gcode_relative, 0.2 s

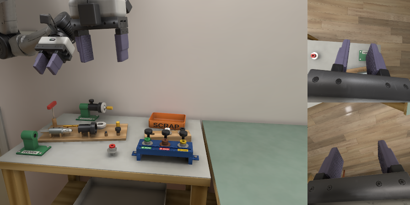R 475 -83 339, 5 4 -100, 99 -10 5, 67. L 236 83 282, -7 -74 -67, -100 9 0, 34. Base. Camera 629 -519 385, -11 94 -31, 99 12 0

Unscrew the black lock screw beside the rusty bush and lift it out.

T1 G91 G1 X-25.9 Y26.0 Z-29.3 A-0.4 B0.3 C-1.1 S61.5
T2 G91 G1 X0.0 Y0.0 Z0.0 A0.0 B0.0 C0.0 S32.6
